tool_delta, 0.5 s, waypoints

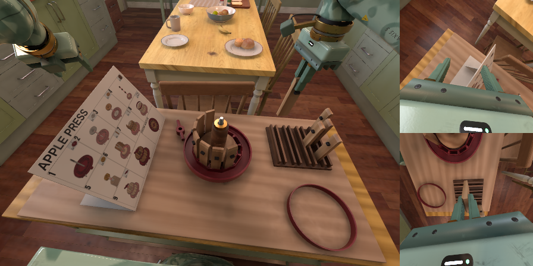R 267 271 384, -1 100 0, -11 0 99, 11. L -366 263 442, -18 82 54, 95 -1 32, 72. Base. Head 7 52. Camera 598, 0 78 62, 100 0 0

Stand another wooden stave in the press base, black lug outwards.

R561484522501501433489 L500500500 B500500500
